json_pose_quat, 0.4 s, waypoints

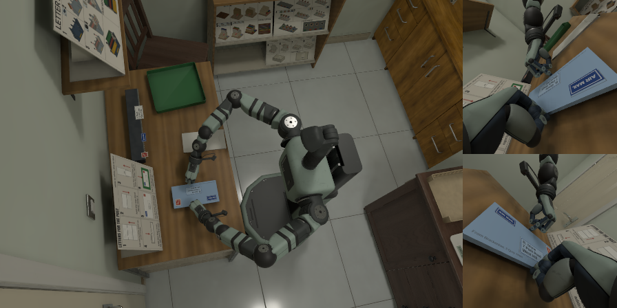R 558 -92 847, 14 26 -96, 44 85 30, 0, tips 18 36 68, 15 36 103, 5 36 62, -8 33 55. L 559 32 847, 15 -25 -96, -47 84 -29, 0, tips 18 -37 68, 15 -36 103, 5 -37 63, -8 -34 55. Base. Camera 587 453 2589, -13 -35 -93, -98 19 7
{"right": {"position": [0.558, -0.092, 0.847], "rotation": [0.040, 0.234, 0.961, 0.144], "gripper": 0.000, "thumb": [0.018, 0.036, 0.068], "index": [0.015, 0.036, 0.103], "middle": [0.005, 0.036, 0.062], "ring": [-0.008, 0.033, 0.055]}, "left": {"position": [0.559, 0.032, 0.847], "rotation": [0.041, -0.250, 0.957, -0.139], "gripper": 0.000, "thumb": [0.018, -0.037, 0.068], "index": [0.015, -0.036, 0.103], "middle": [0.005, -0.037, 0.063], "ring": [-0.008, -0.034, 0.055]}, "base": [0.000, 0.000, 0.000]}

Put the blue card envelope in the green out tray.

{"right": {"position": [0.557, -0.089, 0.904], "rotation": [0.040, 0.233, 0.961, 0.146], "thumb": [0.018, 0.037, 0.068], "index": [0.013, 0.044, 0.106], "middle": [0.005, 0.037, 0.063], "ring": [-0.008, 0.033, 0.056]}, "left": {"position": [0.559, 0.028, 0.906], "rotation": [0.041, -0.248, 0.958, -0.141], "index": [0.013, -0.044, 0.106]}}
